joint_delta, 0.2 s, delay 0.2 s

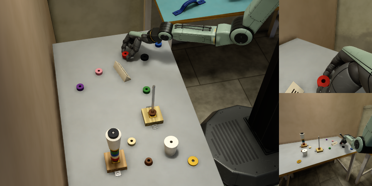R joints 33 12 71 -11 -35 65, 631 -339 829, 56 11 -82, 19 -98 0, 15, tips 20 32 148, 20 81 150, 8 52 83, -14 48 74. Torso joints 762. Camera 1012 1035 2228, -20 -61 -77, -95 30 1

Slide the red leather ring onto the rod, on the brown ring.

R442450671457366558486t500504499i501497499m500501496r500502496
